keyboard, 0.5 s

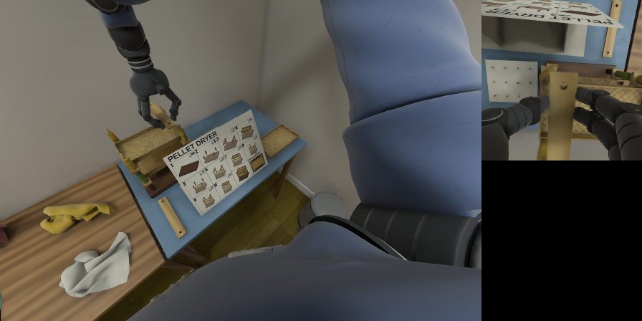R -280 388 487, 1 100 -3, -74 -1 -67, 30, tips 0 -26 176, 15 26 178, -15 26 178. Base. Camera 1482, 0 80 60, 100 0 0

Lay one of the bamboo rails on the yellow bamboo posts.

> f2 w3 x15
